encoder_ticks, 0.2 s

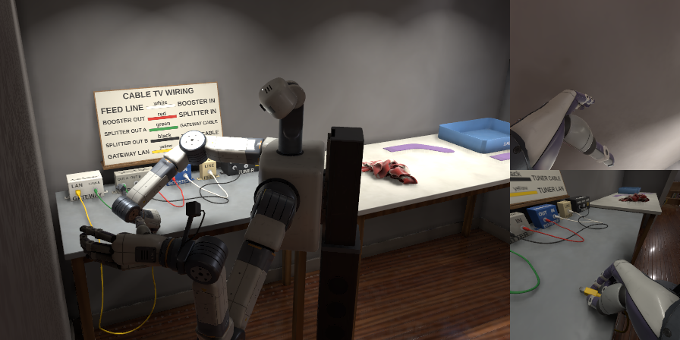R joints 93 4 -125 65 -91 105 27, 597 -174 14, 40 -42 -81, -73 -68 -1, 0, tips 16 37 124, 16 60 126, 6 44 71, -10 40 63, -21 39 56. L joints 19 35 71 124 78 -90 68, 369 502 386, 75 -66 1, -66 -75 -9, 96, tips 15 12 123, 21 -106 124, 4 -106 125, -13 -107 122, -28 -104 102. Torso joints 589. Base. Camera -66 1326 849, 15 -92 -36, -99 -16 0
3106,2095,630,2790,1013,3248,2355,0,16,37,124,16,60,126,6,44,71,-10,40,63,-21,39,56,2267,2449,2852,3464,2937,1021,2826,96,15,12,123,21,-106,124,4,-106,125,-13,-107,122,-28,-104,102,589,0,0,2048

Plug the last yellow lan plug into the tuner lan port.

3102,2094,629,2785,1011,3242,2352,0,17,51,119,17,46,121,6,44,67,-9,40,59,-21,39,54,2268,2450,2849,3464,2935,1022,2826,96,15,12,123,21,-106,124,4,-106,125,-13,-107,122,-28,-104,102,589,0,0,2048
